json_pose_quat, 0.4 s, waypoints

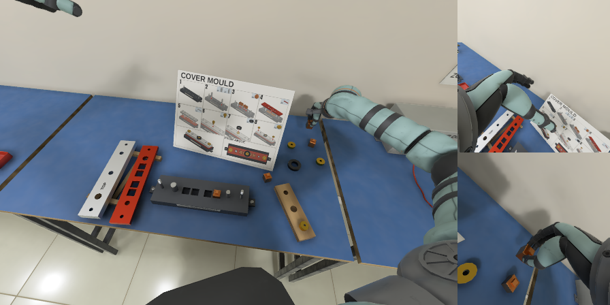R 576 -500 91, 7 0 -100, 90 -43 6, 18, tips 13 24 104, 20 54 105, 6 54 105. L 460 96 511, 41 -75 -52, -86 -51 7, 81, tips 13 10 103, 18 -89 104, 3 -89 105. Base. Head -16 45. Camera 127 -24 581, 60 -19 -77, -27 -96 3
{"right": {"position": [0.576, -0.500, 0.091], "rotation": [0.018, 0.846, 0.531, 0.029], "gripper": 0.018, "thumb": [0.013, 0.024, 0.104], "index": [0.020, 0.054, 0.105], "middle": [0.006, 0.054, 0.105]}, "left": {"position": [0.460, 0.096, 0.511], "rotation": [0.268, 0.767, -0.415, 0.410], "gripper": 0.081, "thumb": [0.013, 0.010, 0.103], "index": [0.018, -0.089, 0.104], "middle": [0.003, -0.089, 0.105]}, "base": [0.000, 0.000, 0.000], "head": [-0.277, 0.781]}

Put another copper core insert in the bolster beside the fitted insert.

{"right": {"position": [0.484, -0.411, 0.139], "rotation": [-0.007, 0.819, 0.573, 0.027], "gripper": 0.004, "thumb": [0.015, 0.041, 0.099], "index": [0.018, 0.044, 0.102], "middle": [0.005, 0.046, 0.102]}, "left": {"position": [0.461, 0.097, 0.511]}}
